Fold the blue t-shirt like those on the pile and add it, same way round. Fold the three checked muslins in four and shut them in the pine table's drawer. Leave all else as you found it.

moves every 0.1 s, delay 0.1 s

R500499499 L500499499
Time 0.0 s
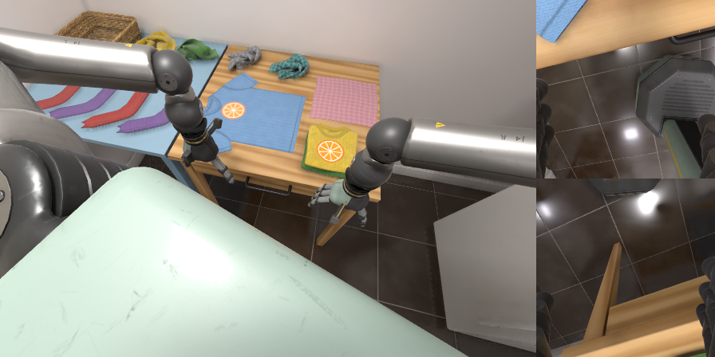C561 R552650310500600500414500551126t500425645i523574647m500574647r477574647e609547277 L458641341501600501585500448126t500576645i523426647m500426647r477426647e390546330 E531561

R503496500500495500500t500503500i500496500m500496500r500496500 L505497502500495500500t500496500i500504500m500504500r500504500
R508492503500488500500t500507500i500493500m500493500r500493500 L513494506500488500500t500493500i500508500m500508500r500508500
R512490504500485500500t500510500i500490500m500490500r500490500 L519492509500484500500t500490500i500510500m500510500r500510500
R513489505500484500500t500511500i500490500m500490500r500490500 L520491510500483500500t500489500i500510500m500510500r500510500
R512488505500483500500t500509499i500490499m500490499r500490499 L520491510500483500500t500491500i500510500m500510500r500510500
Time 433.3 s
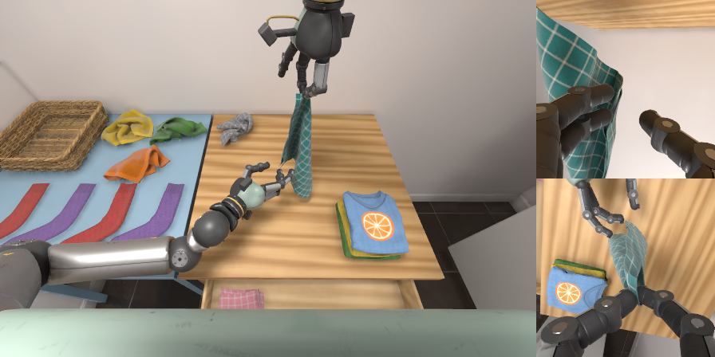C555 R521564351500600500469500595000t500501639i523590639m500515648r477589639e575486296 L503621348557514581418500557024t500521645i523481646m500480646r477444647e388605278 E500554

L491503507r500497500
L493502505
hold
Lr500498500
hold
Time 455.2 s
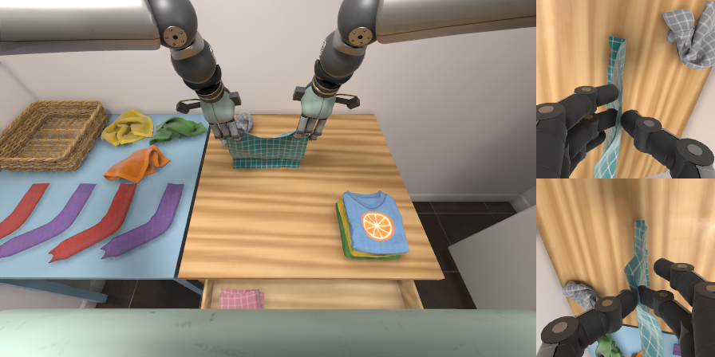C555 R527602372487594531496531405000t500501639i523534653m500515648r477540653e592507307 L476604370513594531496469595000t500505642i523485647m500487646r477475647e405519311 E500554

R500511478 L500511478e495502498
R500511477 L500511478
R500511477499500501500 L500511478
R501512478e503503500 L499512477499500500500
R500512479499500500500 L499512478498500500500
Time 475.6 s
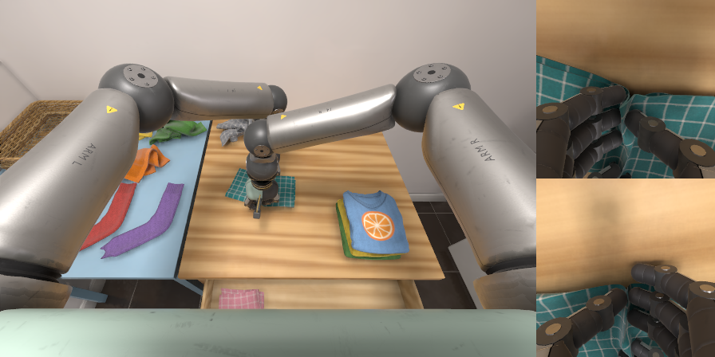C555 R497655341498599512400497506000t500492643i523514645m500510646r477507645e563550326 L499655365497600492600502493001t500508643i523491645m500490646r477492645e452550326 E500554

R501499499
hold
Ri500501501m500501500r500502501
Ri500504501m500502500r500502500 Lt500501500i500499501m500501500r500500501
Ri500506502m500502500r500502500
Rm500502500r500502500 Lt500501501r500499501
Rt500501500i500506502m500503500r500503500 Lt500501501
L500501499
Ri500506502m500503500r500503500
Rm500503500r500503500 Li500499501
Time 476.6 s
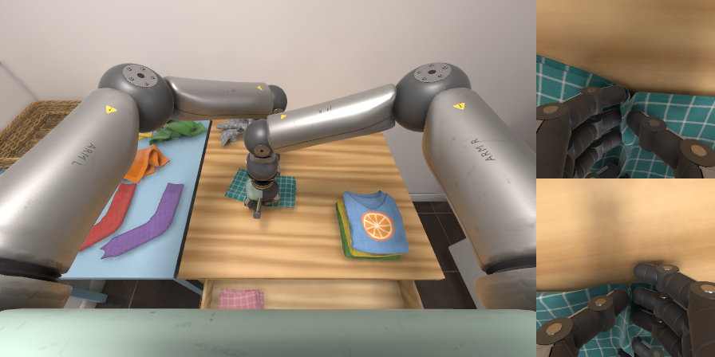C555 R497655341498599512400497506002t500494642i523516646m500514646r477511645e563550326 L499655365497600492600502493002t500510644i523490645m500490646r477491646e452550325 E500554

Ri500506501m500503500r500504500
Rm500504500r500504500 Lt500501500
Rm500504501r500504501
Ri500506501m500504500r500505501
Rm500504500r500505501
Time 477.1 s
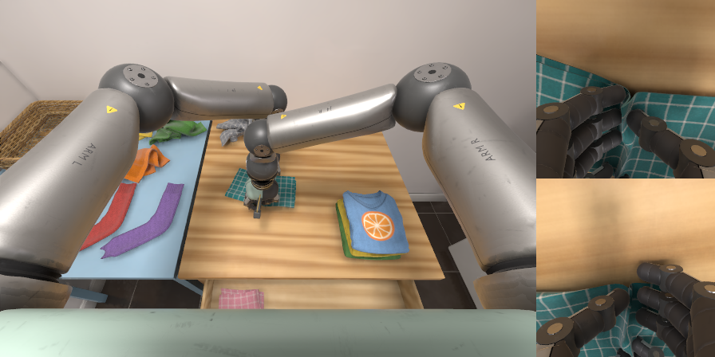C555 R497655341498599512400497506007t500494642i523519646m500519646r477516645e563550326 L499655365497600492600502493003t500510644i523490645m500490646r477491646e452550326 E500554

Rm500504500
Ri500506501m500505500r500504500
Rm500505501r500504501
Ri500506501m500505500r500504500
Ri500506501m500505500r500504500
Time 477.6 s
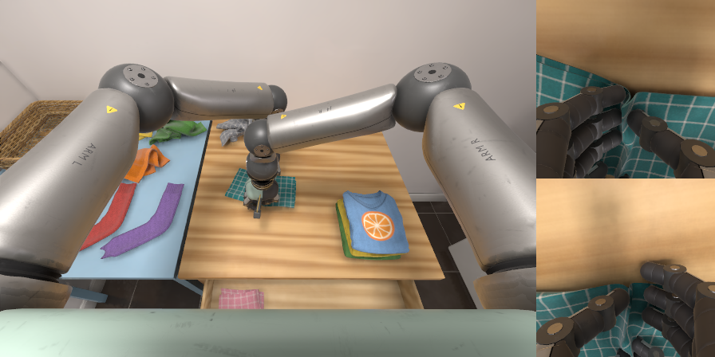C555 R497655341498599512400497506012t500494642i523522646m500524646r477521646e563550326 L499655365497600493600502493003t500511644i523490645m500490646r477491646e452550326 E500554

Rm500504500r500504500
Ri500506501m500505500r500504500
Ri500506501m500505500r500504500
Rm500505500r500504500
Ri500506501m500505500r500505500
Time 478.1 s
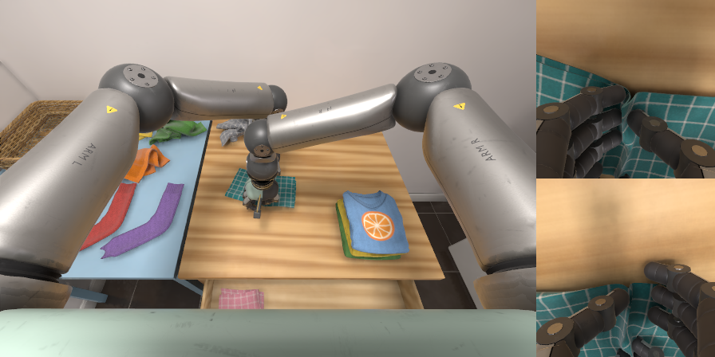C555 R497655341498599512400497506020t500494642i523525647m500532646r477528647e563550326 L499655365497600493600502493003t500511644i523490645m500490646r477491646e452550326 E500554

Rm500503500r500505500
Ri500506501r500505500
Ri500506501r500504500
Rr500503500
Ri500506501
